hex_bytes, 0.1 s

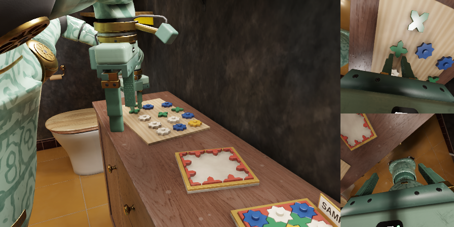R -86 169 457, 0 100 0, -4 0 -100, 110. L -149 370 1051, 1 100 0, 84 -1 55, 22. Base. Camera 1169, -1 36 93, 100 3 0

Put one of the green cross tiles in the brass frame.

8008008008008008000007FD80383D800800800CC4800800800
